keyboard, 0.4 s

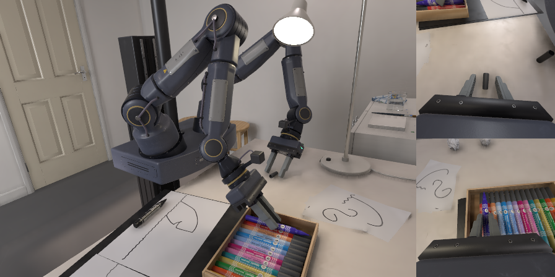R 128 401 512, 59 73 -35, -51 0 -86, 13. L 201 422 800, -49 74 -46, -68 0 73, 45. Camera 1179, -2 34 94, 100 7 0

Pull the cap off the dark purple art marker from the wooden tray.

R> z27
